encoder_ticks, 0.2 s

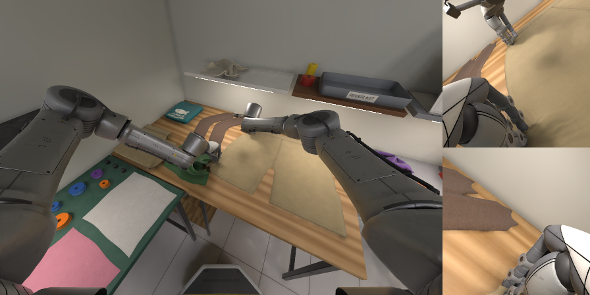R joints 78 25 -102 50 60 -51 88, 869 -185 18, 0 0 -100, 90 -43 0, 0, tips 17 39 133, 25 50 134, 7 50 134, -11 51 132. L joints 85 41 -116 106 24 -39 98, 632 35 17, 0 0 -100, -88 48 0, 0, tips 18 -49 134, 27 -63 134, 5 -60 135, -11 -57 132. Torso joints 691. Base. Head 0 45. Camera 137 0 612, 70 0 -71, 0 -100 0
2936,2338,888,2620,2731,1470,3052,0,17,39,133,25,50,134,7,50,134,-11,51,132,3015,2513,727,3254,2318,1607,3166,0,18,-49,134,27,-63,134,5,-60,135,-11,-57,132,691,0,0,2048,2048,2560

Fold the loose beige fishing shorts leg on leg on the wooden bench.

2933,2334,887,2613,2731,1472,3051,0,23,79,111,18,28,122,5,39,128,-11,52,132,3012,2512,726,3251,2319,1609,3166,0,24,-89,108,22,-43,125,5,-45,129,-11,-57,132,691,0,0,2048,2048,2561
